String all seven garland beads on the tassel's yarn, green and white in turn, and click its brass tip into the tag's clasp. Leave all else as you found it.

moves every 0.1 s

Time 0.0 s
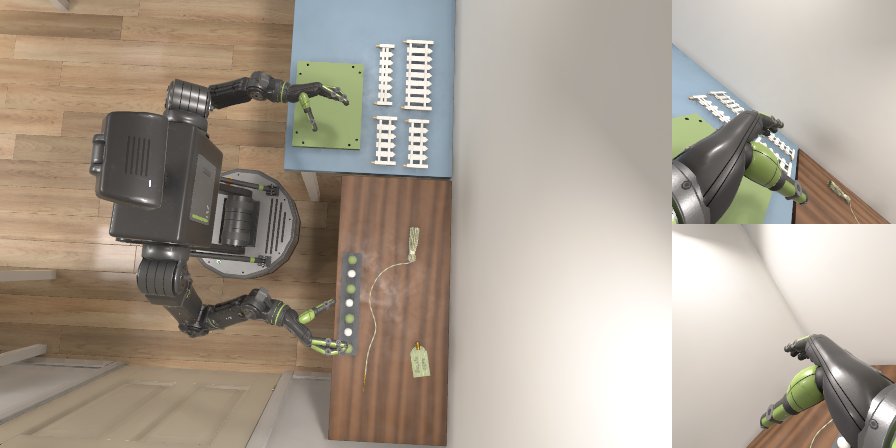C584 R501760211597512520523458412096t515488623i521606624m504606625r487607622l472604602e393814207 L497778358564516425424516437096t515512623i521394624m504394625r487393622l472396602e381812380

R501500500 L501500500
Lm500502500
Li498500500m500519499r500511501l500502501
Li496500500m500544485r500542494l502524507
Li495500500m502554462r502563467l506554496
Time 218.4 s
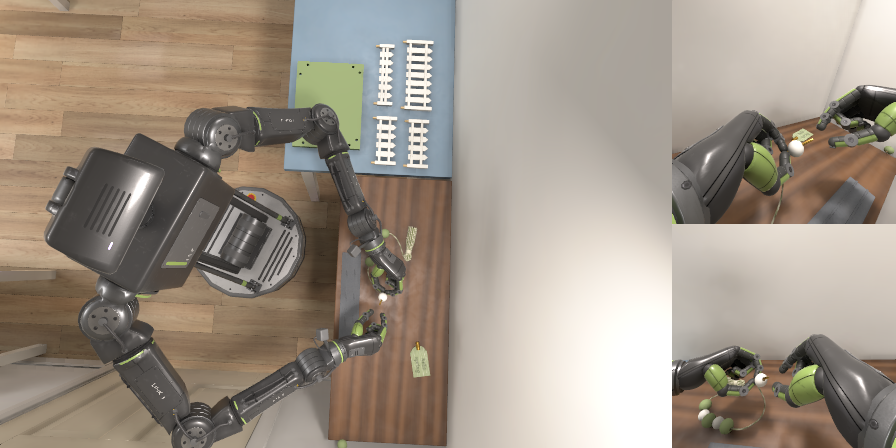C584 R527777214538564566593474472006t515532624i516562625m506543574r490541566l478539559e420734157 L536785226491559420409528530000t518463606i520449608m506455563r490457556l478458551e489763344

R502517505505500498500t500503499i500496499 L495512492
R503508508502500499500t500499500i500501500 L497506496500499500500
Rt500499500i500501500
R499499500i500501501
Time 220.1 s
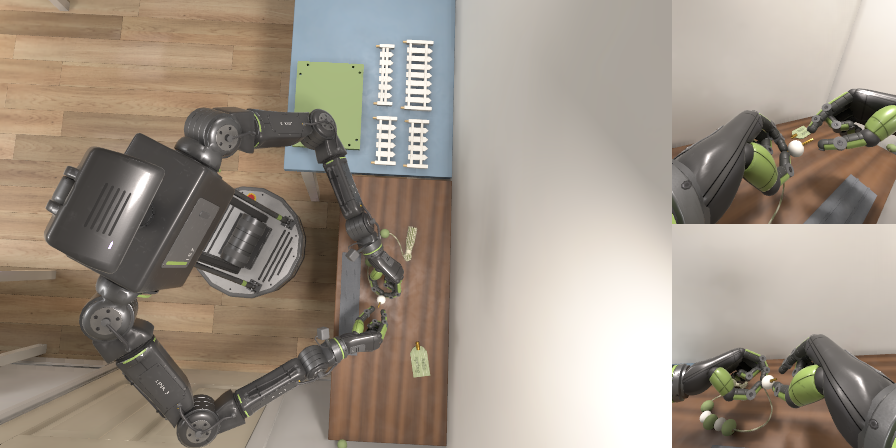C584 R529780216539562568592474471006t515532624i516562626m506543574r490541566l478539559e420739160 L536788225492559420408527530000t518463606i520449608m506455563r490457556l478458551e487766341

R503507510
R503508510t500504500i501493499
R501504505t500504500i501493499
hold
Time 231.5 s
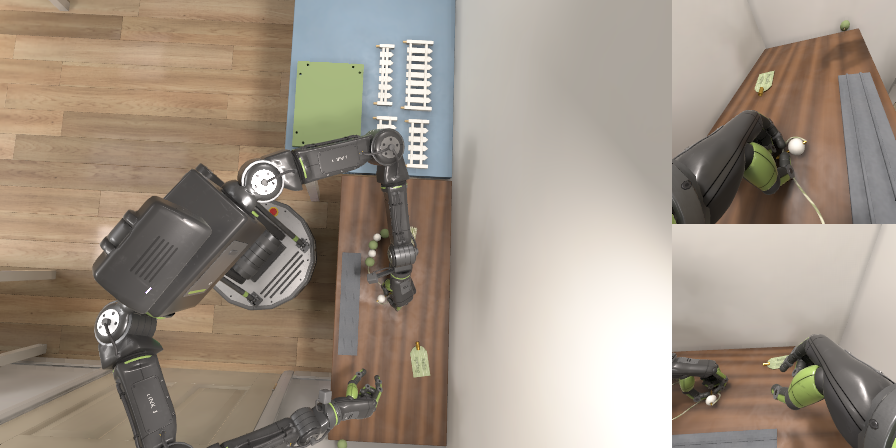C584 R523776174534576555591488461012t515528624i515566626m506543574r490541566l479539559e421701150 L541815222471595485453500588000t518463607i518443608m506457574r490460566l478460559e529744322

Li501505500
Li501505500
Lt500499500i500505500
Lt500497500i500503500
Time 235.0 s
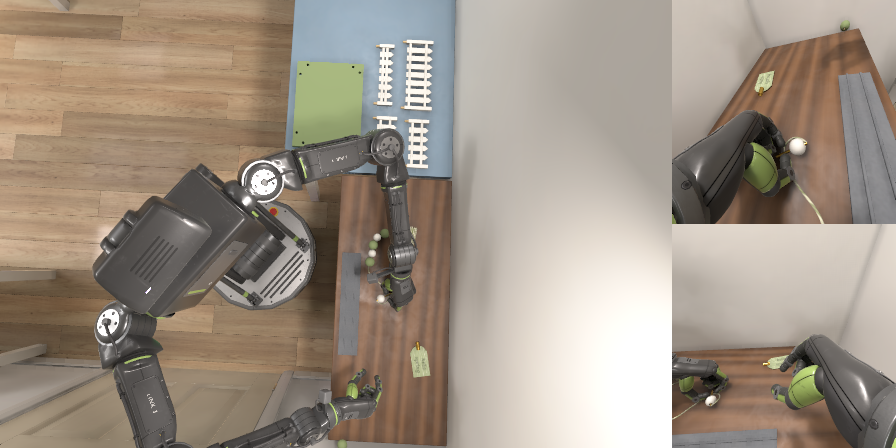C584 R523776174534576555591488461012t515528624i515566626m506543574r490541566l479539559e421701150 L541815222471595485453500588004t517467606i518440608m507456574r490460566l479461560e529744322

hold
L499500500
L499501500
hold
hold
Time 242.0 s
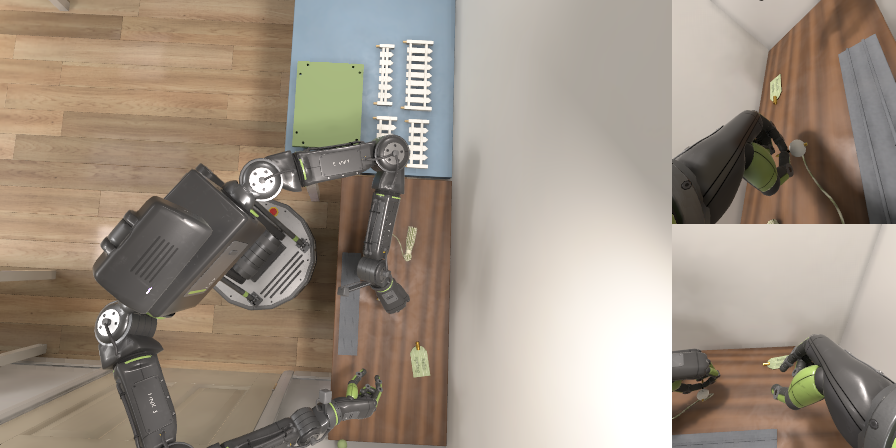C584 R523776174534576556591488461012t515528624i515566626m506543574r490541566l479539559e421701150 L542801224522597510456501590000t517462606i519449608m507456569r490459561l479460556e532740316

L497471510507505485500
L497473511507506484500
L497476512507505484500
L496478513506505485500
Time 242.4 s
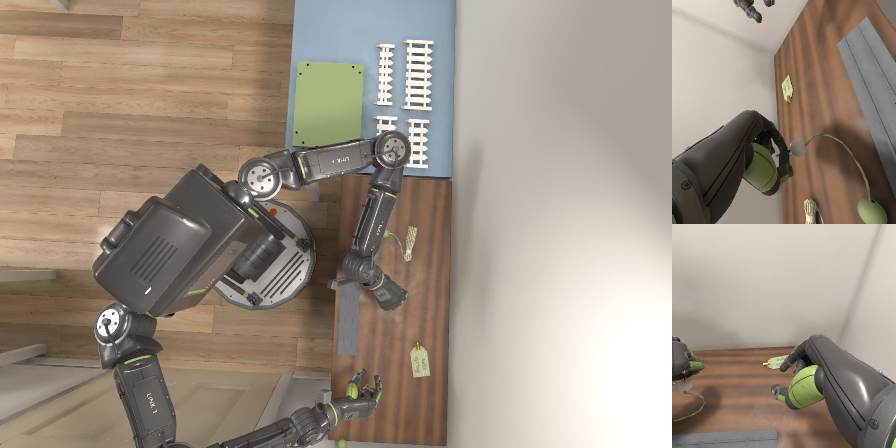C584 R523776174534576556591488461012t515528624i515566626m506543574r490541566l479539559e421701150 L542789229545588517463501593000t517462606i519449608m507456569r490459561l479460556e533736317

L496480513506506485500e500491503
L496481513506506485500
L496482512505505487500
L497489507503503492500
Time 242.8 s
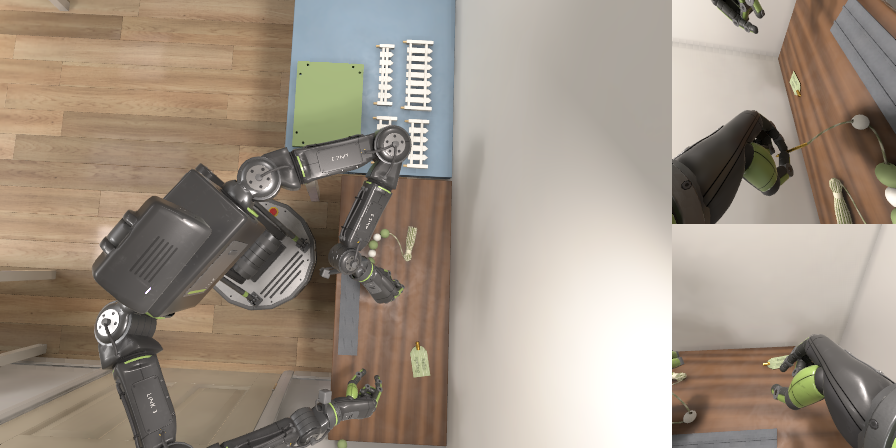C584 R523776174534576556591488461012t515528624i515566626m506543574r490541566l479539559e421701150 L541781235564574519471500596000t517462606i519449608m507456569r490459561l479460556e532733320

hold
L499499500
L499499500501500500500
hold
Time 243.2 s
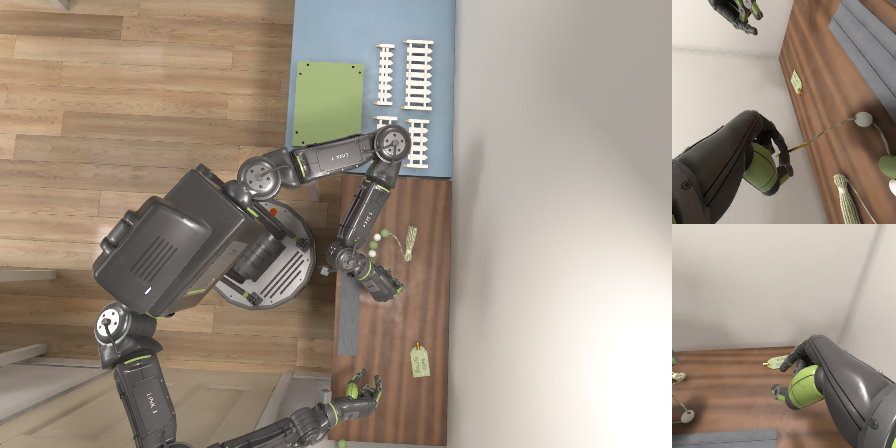C584 R523776174534576556591488461012t515528624i515566626m506543574r490541566l479539559e421701150 L541780236566572520472500596000t517462606i519449608m507456569r490459561l479460556e532733320

hold
R495495491 L499504494502506504500
R492491481 L499508488503512509500
R492489477e499485506 L500508487504513510500
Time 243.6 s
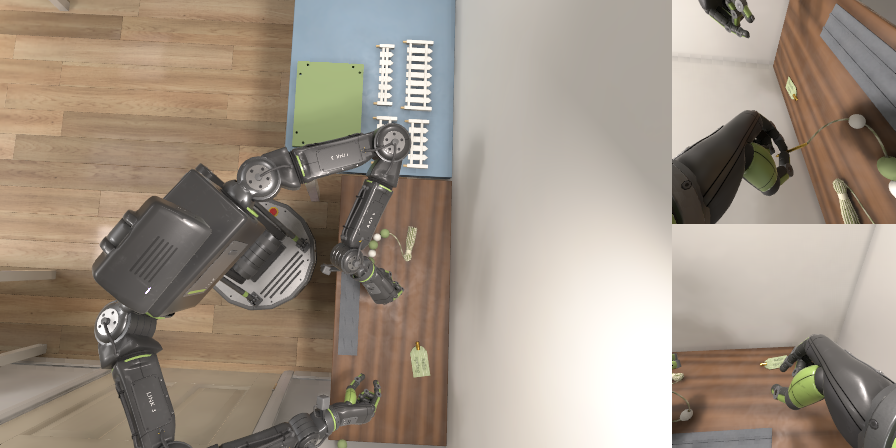C584 R522774170534576555591488461012t515528624i515566626m506543574r490541566l479539559e421697152 L541782233563576516481495598000t517462606i519449608m507456569r490459561l479460556e532732321

R492491479e496494500 L499509487504513510500
R494495488e497498499 L499509486504514510500
R497498496 L499509486504514510500
L500509487503513510500
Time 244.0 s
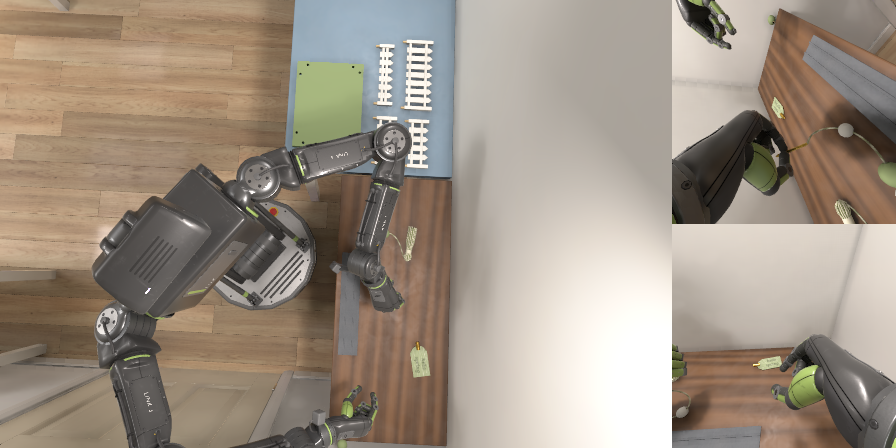C584 R520772164534576556591488461012t515528624i515566626m506543574r490541566l479539559e419695151 L541787227554584509503487599000t517462606i519449608m507456569r490459561l479460556e532731320

L500508487503513510500
L500508486504514510500
L500509486504514510500
L500509486504513510500
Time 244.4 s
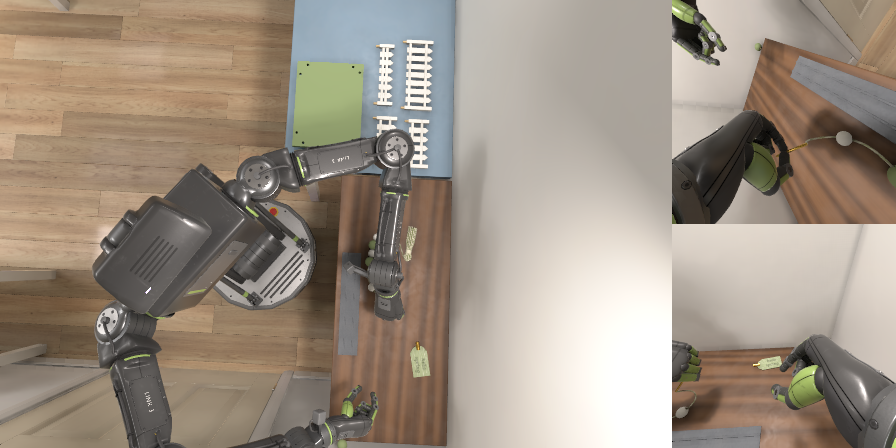C584 R520772165534576555591488461012t515528624i515566626m506543574r490541566l479539559e419695151 L541792220542591504526484595000t517462606i519449608m507456569r490459561l479460556e534730315

L500509486504513510500
L500509486504513510500
L500509486504514510500
L499509486504514510500
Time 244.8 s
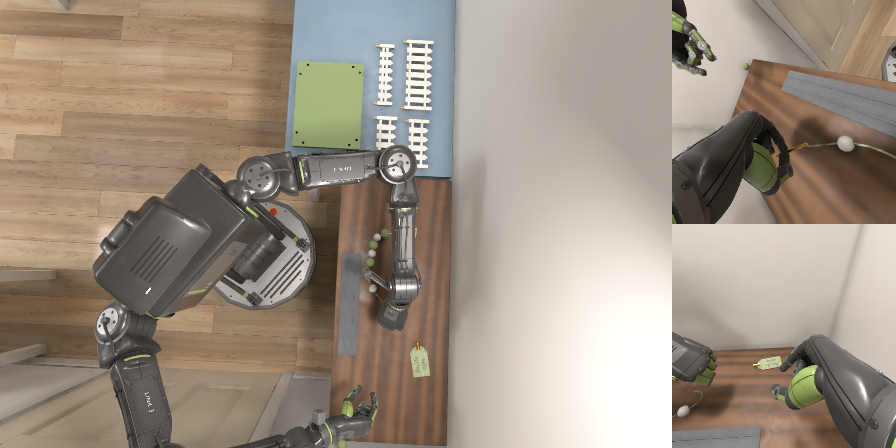C584 R520772165534576555591488461012t515528624i515566626m506543574r490541566l479539559e419695151 L541796214528596503547483587000t517462606i519449608m507456569r490459561l479460556e535732306

L499509486504513510500
L500509486504513510500
L500509485504514510500
L500511485504514509500
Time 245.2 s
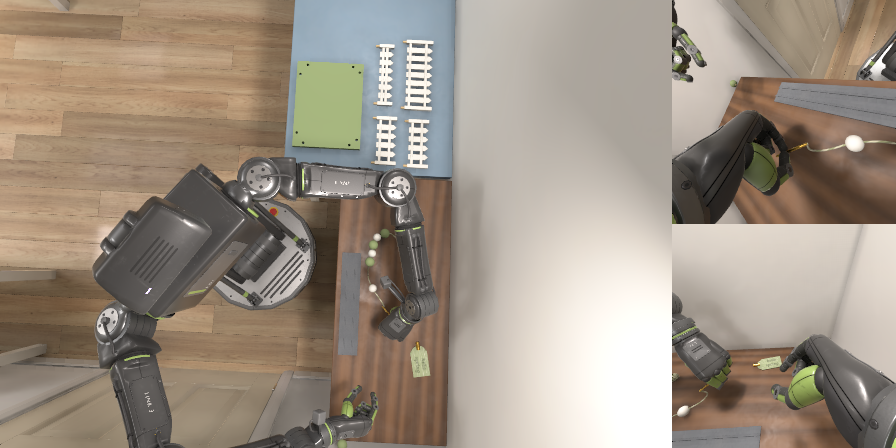C584 R520772164534576555591488461012t515528624i515566626m506543574r490541566l479539559e419695151 L541801207513599505566488574000t517462606i519449608m507456569r490459561l479460556e535737292

L500512486504513509500
L500516489504511508500
L499519492503508505500e490511466
L499519496501504502500e493509477
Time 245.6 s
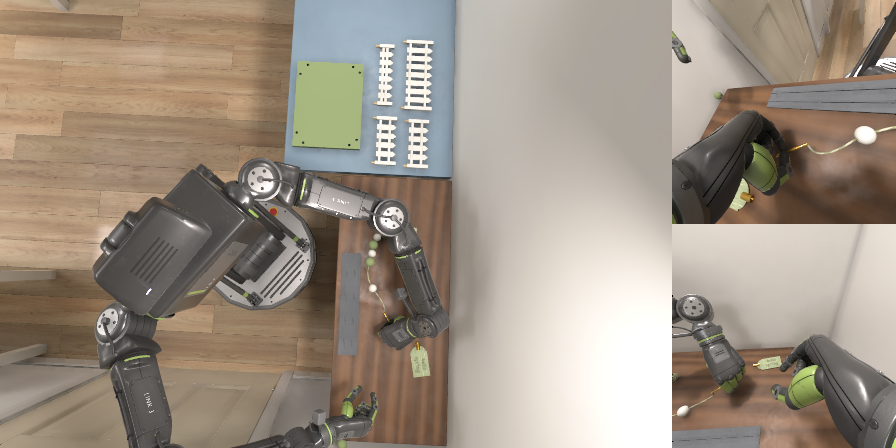C584 R520772164534576555591488461012t515528624i515566626m506543574r490541566l479539559e419695151 L541809202502600509579493561000t517462606i519449608m507456569r490459561l479460556e531742276

L499517500
L499510501
L500502501
R499499500
